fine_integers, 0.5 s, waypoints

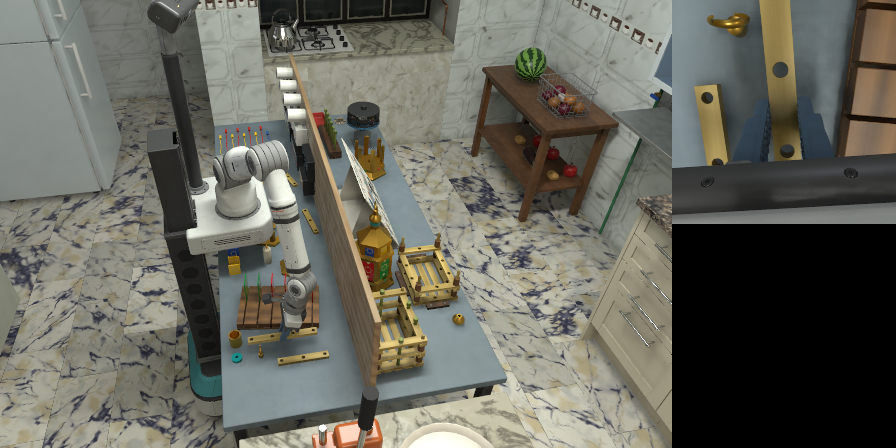R 125 -485 50, -31 3 -95, 7 100 1, 21. Base. Camera 11 -1532 1369, 20 74 -64, 97 -26 0
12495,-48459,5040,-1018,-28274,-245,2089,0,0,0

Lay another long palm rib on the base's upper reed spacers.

18070,-46262,21652,6118,-28104,709,1100,4,-5,2
